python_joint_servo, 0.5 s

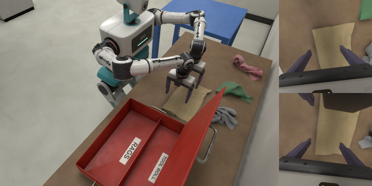R joints 116 28 -111 93 113 -81 -32, 476 -122 75, 0 1 -100, 100 2 0, 112. L joints 103 12 -93 81 103 -92 -20, 475 11 75, 0 0 -100, 100 2 0, 112. Torso joints 286. Base. Camera 704 -803 904, -38 53 -76, 81 59 1
right.servo_j([2.030, 0.483, -1.938, 1.615, 1.977, -1.420, -0.564])
right.gripper.move(0.112)
left.servo_j([1.803, 0.206, -1.624, 1.417, 1.792, -1.598, -0.342])
left.gripper.move(0.112)
torso.move(0.286)
base.move(0.000, 0.000, 0.000)

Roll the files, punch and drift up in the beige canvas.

right.servo_j([1.988, 0.494, -1.954, 1.659, 1.930, -1.370, -0.532])
right.gripper.move(0.109)
left.servo_j([1.759, 0.213, -1.645, 1.453, 1.755, -1.562, -0.318])
left.gripper.move(0.109)
